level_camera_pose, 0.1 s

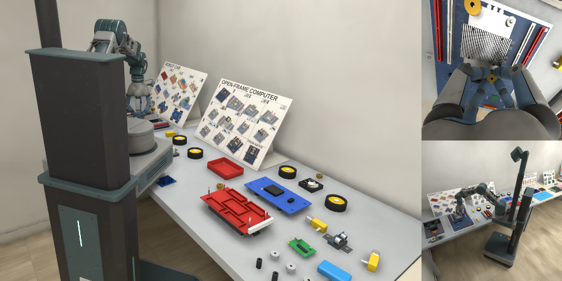R -329 487 1467, 0 100 0, 15 0 -99, 17, tips 0 -17 157, 17 0 157, 0 19 157, -19 0 157. Base. Camera 558, 2 39 92, 100 -5 0
R418622617500600500515500401017t500500500i500500500m500500500r500500500 B500500500

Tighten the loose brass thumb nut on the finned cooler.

R418621617500600500515500401023t500495499i504500499m500503500r496500499
